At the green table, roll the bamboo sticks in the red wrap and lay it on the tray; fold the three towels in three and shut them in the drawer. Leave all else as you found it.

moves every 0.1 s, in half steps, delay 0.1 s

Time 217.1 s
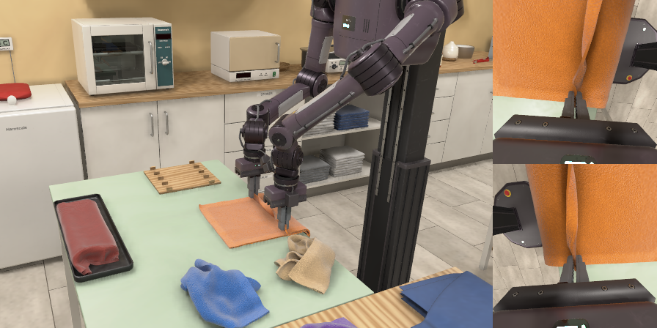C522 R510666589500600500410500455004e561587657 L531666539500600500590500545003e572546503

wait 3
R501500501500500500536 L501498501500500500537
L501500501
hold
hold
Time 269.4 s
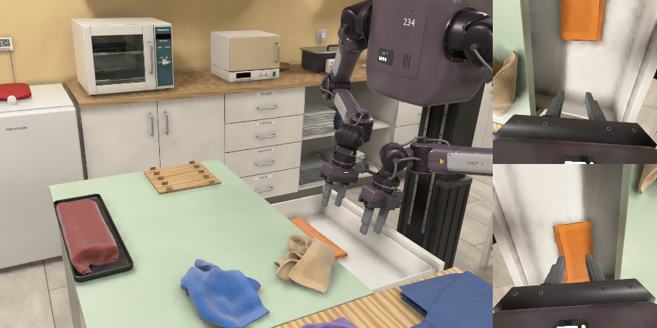C522 R569662568481598491412479457040e582592660 L589662527481598491587521544040e667591482

hold
hold
hold
hold
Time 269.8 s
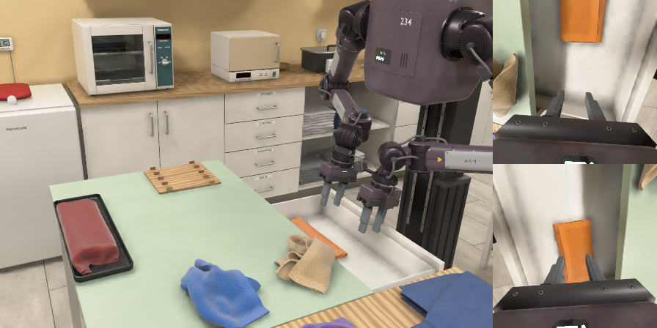C522 R568663570482598490412479457040e582592659 L588662529482598491587521544040e667591482

hold
hold
hold
R491488486499506499500 L483480481499506499500
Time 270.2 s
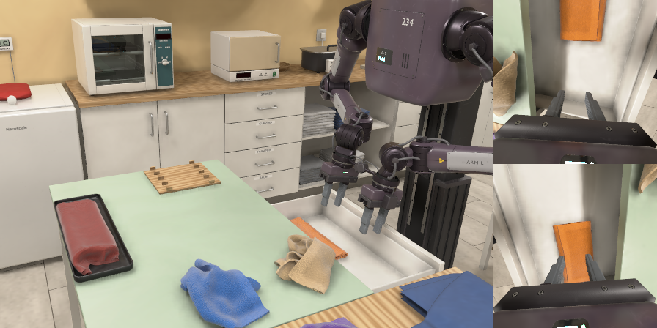C522 R569663569482598490412479457040e581592659 L588662528481598491587521544040e668591482

R481478468500512497500 L465460456498512496500
R476474458498514496500 L460454446498516496500
R478476460498516496500 L462454444498516496500
R479476461498516496500 L462454444497514497500
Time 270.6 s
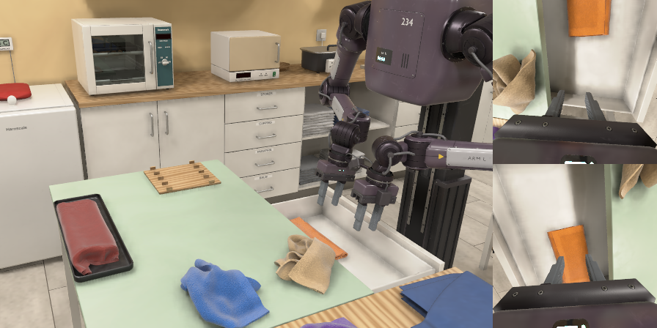C522 R564658562483598491408481465040e580595654 L581654519483598492592519535040e673592490

R478476462500514497500 L459456444497514497500
R478482462500516497500 L446472441498516496500
R478488462500518494500 L432488438500516494500
R479492464500518494500 L425494437498518496500
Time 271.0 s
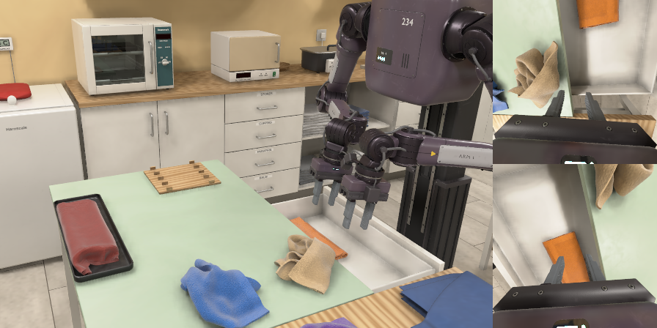C522 R559654553485599493404484476040e577599644 L570647506486599493596515524040e670598506

R481492462498518496500 L423494438498518496500
R481492462498518496500 L425494437498518496500
R482492464500518494500 L425492437500518497500
R482492464500518494500 L426492438500518497500
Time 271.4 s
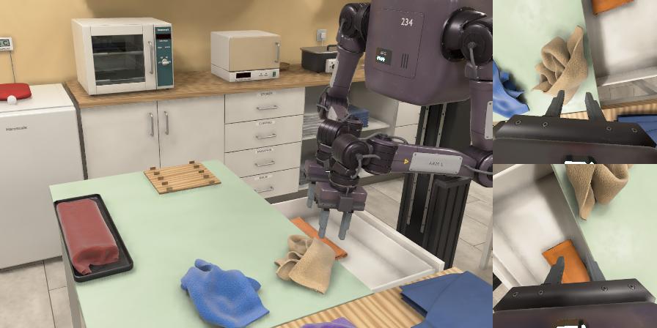C522 R554652545488599494401488490040e577603634 L553646491489599495599512510040e649605514

R481492462498518496500 L426492438498518496500
R481492462500518497500 L426494438498518496500
R484492465501516496500 L431494442498516496500
R490494479500510497500 L458494466499510499500
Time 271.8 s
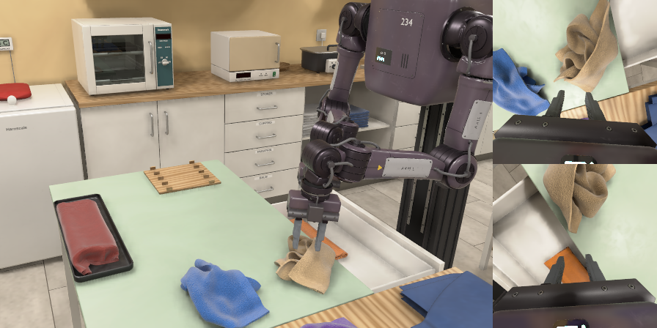C522 R550651536491600496400491504040e576604623 L536645477492600496600508496040e627605511

L488496489
hold
R504498504 L504496504
hold
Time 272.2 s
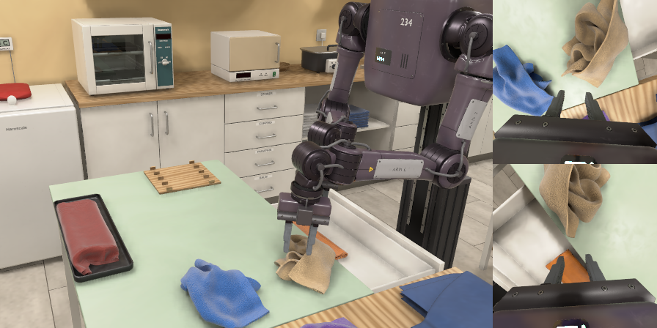C522 R549651534492600496401492507040e575605620 L533644475492600496599508493040e621604508

hold
R497500500 L499500499
R497500500
L501498501
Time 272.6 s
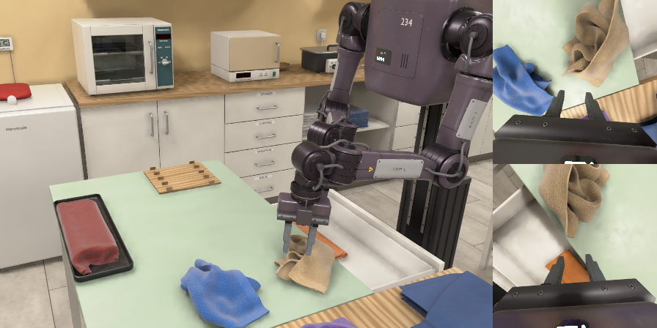C522 R548651534492600496401492507040e575605620 L532645474492600496600508494040e621604508

hold
hold
R503500497500498500495 L500502503504512493495
R503504494501496499500 L497504503508526486500
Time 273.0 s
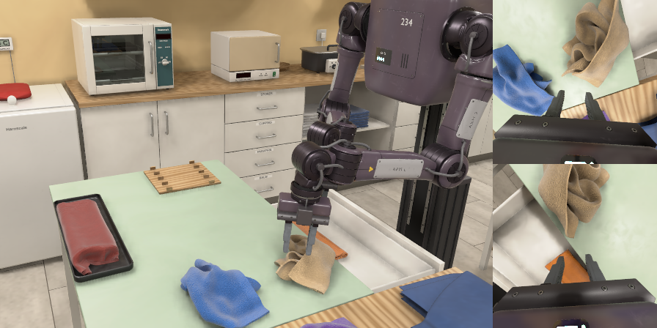C522 R549651534492600496400492506040e575605619 L533645474493600496599507492040e621603508

R503506491500496497500 L496504504510532484500
R503504491500496497500 L496506504508532486500
R504504493501496499500 L497506503507530484500
R503504491501496499500 L499504504507530484500
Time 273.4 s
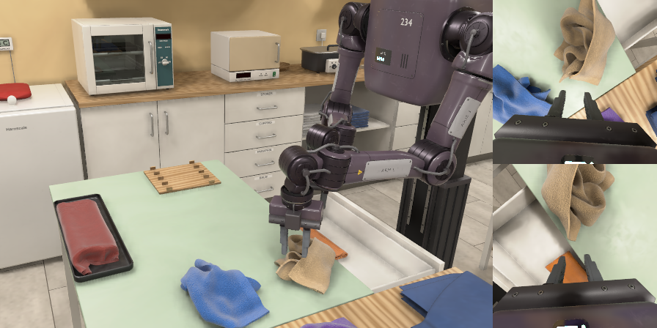C522 R549652532494600497400494503035e577605617 L531646475505600503595496469035e613601508

R503504491501496499500 L499504504508532486500
R501506493501496499500 L499504504510532484500
R501506493500496497500 L499504501508530483500
R504504493500496497500 L497504500507530484500
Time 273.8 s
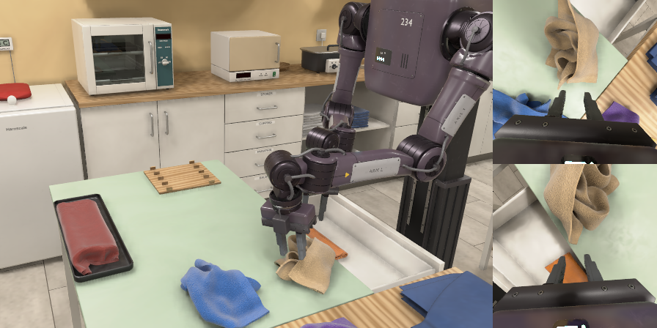C522 R549654530496600498400496500035e578605614 L531648475518598507584488447035e606598505

R504504493501496499500 L499504501508530486500
R503504491501496499500 L499504501508530486500
R503504491501496499500 L499504501508530486500
R501504493501496499500 L499504501508530486500
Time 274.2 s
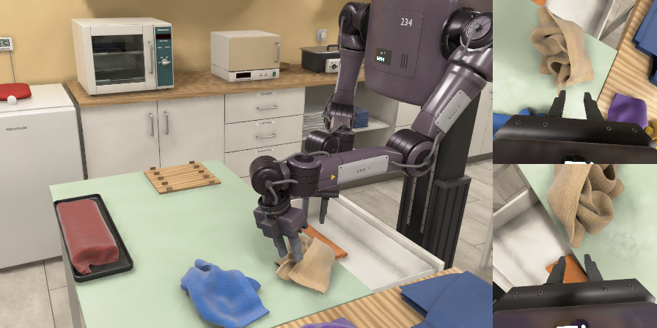C522 R549655528497600498400497497035e579605612 L530649475532595507567483428035e598593502

R503506494500496497500 L497504500508530486500
R504506493500496497500 L497502500507532484500
R504504493501496499500 L497502500507532484500
R501506493501496499500 L499504501508528486500
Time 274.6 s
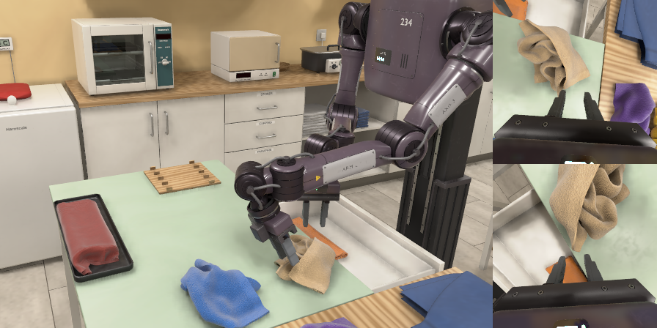C522 R550656526499600499400499494035e580605609 L529650475544590503546481413035e591587498

R500512492 L506514503505518491500
R500520492 L514524505
R501524493 L520528505
R501522493 L517526505
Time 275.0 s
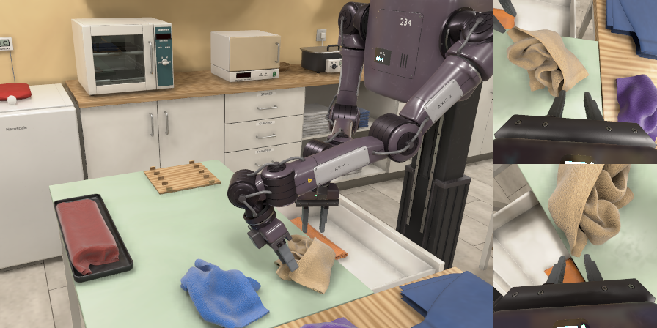C522 R549660524500600500400500492035e581605606 L530655475549587501535481408035e586582496

R501518496 L509518508
R500516500 L502508513
R500514503 L498500514
R502512504 L499500513
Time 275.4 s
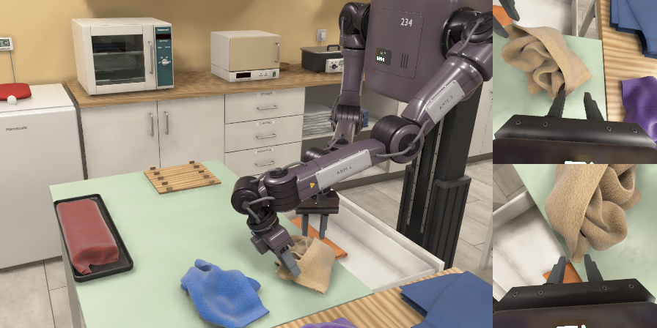C522 R549664523500600500400500492035e584605604 L531658477549587501535481408035e587583496

R503506503
hold
hold
L503498503
hold
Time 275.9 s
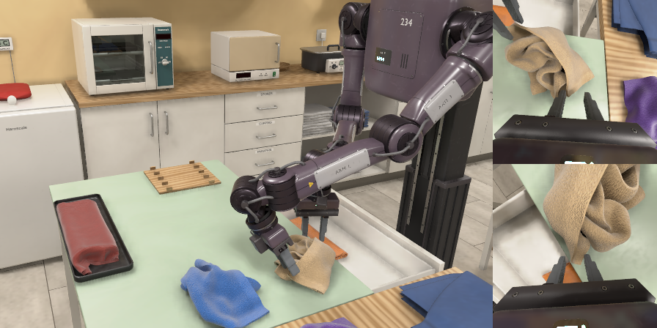C522 R550666523500600500400500492035e584605604 L531659478549587501535481408035e587583497

hold
L504496504
R502496504 L506494506
hold
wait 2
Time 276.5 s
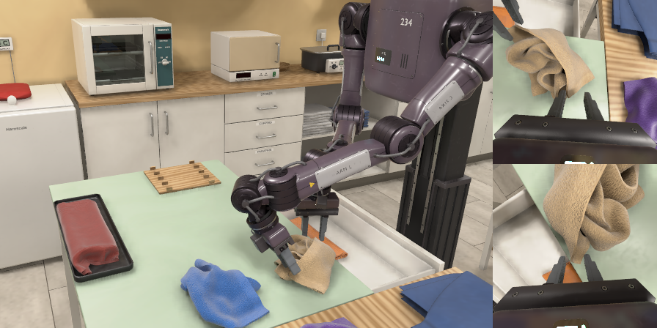C522 R550665523500600500400500492035e584605604 L531658478549587501535481408035e588584497

R510502501 L507506504
R516504504 L511514505
R511506503 L513516504
R504506501 L511512503
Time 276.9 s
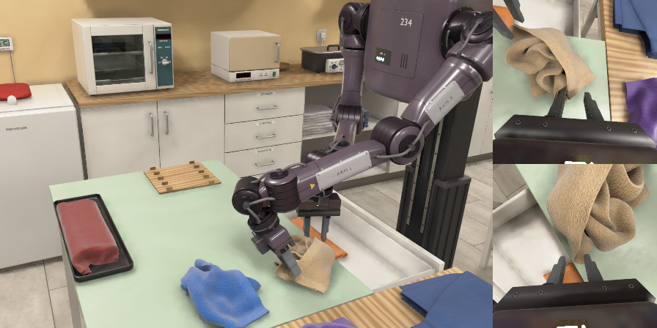C522 R551666523500600500400500492035e585605605 L532660479549587501535481408035e588584497

R501508501 L510512501
R500510503 L509510503
L506506503
R501500501
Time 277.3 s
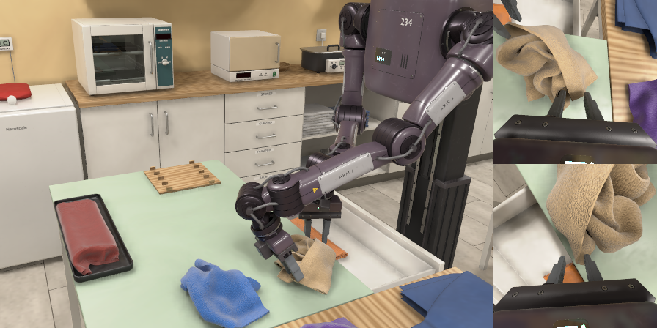C522 R552668523500600500400500492035e586605604 L534663479549587501535481408035e589585497

hold
hold
L503498503489504500500
L502500504480508501500
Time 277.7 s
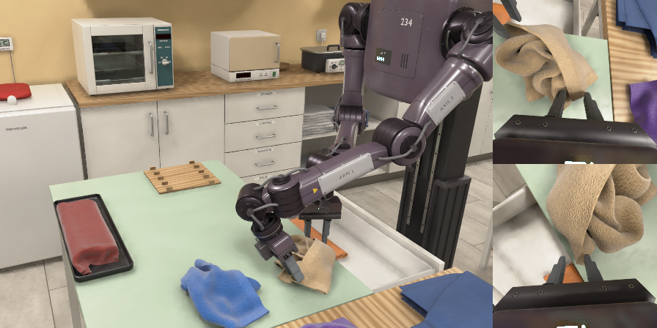C522 R552668523500600500400500492035e586605604 L534663478549587500535480408035e589585497

L500500506477508501500
L499500504477508501500
L500500503477510501500
L501500501477508501500
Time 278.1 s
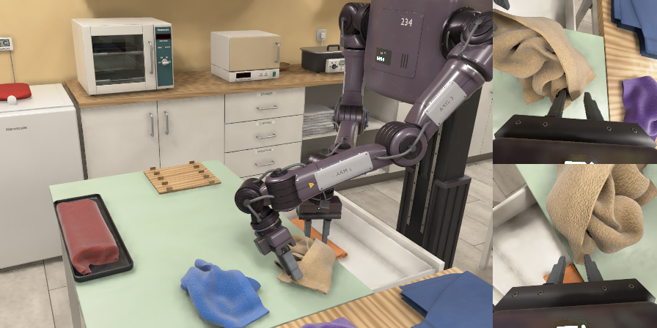C522 R552668523500600500400500492035e586605604 L533664479548586482529465411034e590587498

L507500493483506500500
L514500483489504500500
L518500478490502502500
L516500480493502502500
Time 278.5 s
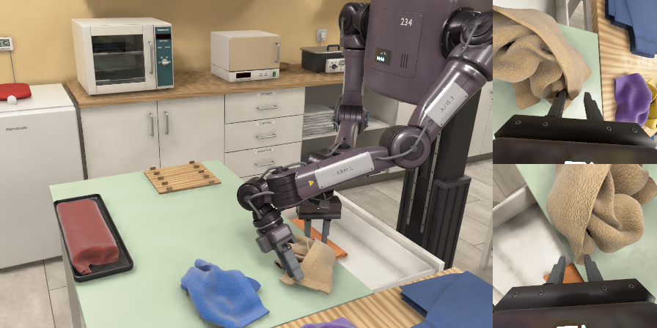C522 R551668523500600500400500492035e586605604 L534664477547583470525454415035e593588498

L512500487
hold
hold
hold
R501500501500500500497 L508498500499500499497
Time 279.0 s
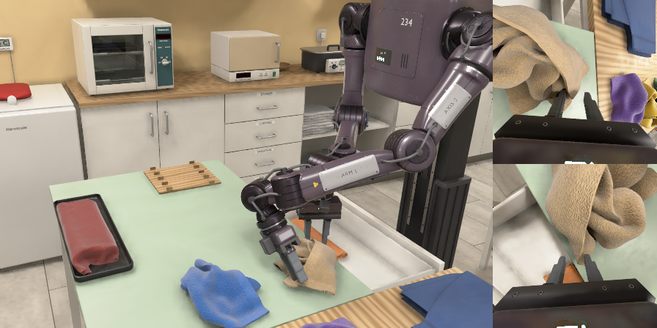C522 R552668523500600500400500492035e586605604 L536664475546583467525453415035e595590496

L514494500
L517494500
R501498501500500500497 L516494501
L511496500
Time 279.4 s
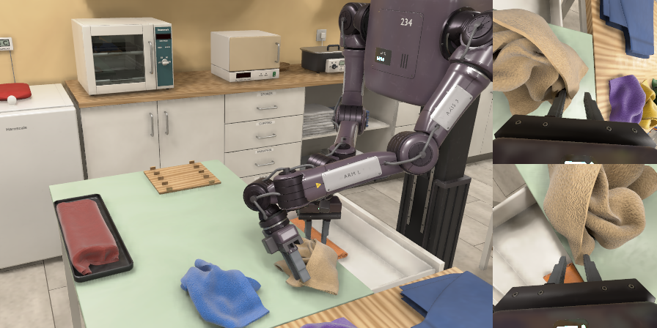C522 R552668523500600500400500492032e586605604 L538663475546582467524452416035e598591496

R501500501500500500497 L506498500500498500497
L504500498
R501498501500500500497 L504500498500500500497
L503500500
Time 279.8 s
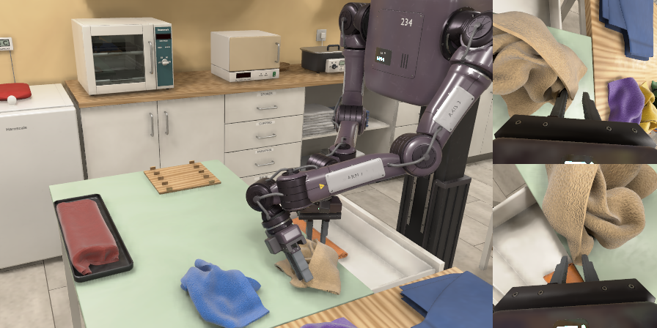C522 R552668523500600500400500492026e586605604 L539663474547582467525452416029e599592496

R500500503500500500497 L501500501500500500497
R500500503 L501498501
R501500501500500500497 L501498501499500501497
hold
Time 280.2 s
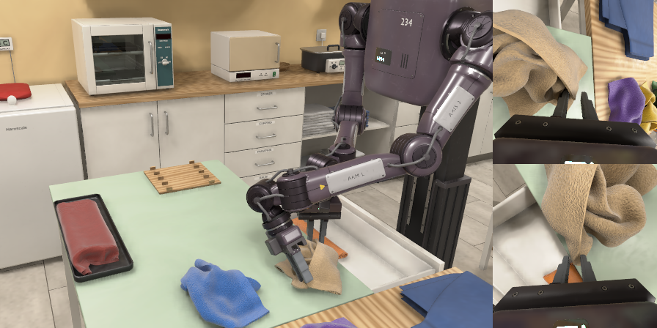C522 R551668523500600500400500492021e586605604 L539663474547582468525452416023e599592496

R501498501500500500497 L503498503500500500497
hold
R501500501500500500497 L501498501500500500497
hold
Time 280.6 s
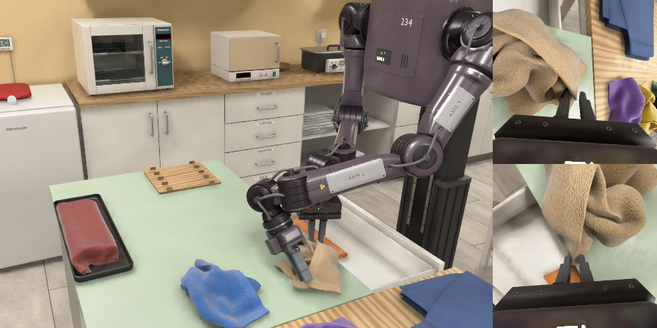C522 R552668523500600500400500492015e586605604 L539663474546582467525452416017e599592496

R501500501500500500497 L501498501500500500497
hold
R501498501500500500497 L501498501500500500497
hold
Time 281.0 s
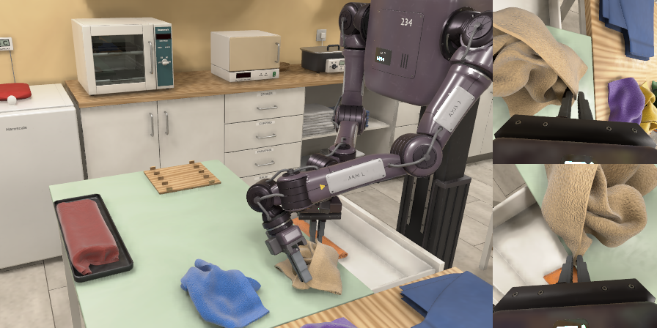C522 R552668523500600500400500492007e586605604 L539663474546582467525452416011e599592496

R500500503500500500497 L504498501500500500497
L507496498
hold
R501500501499500501504 L506498500
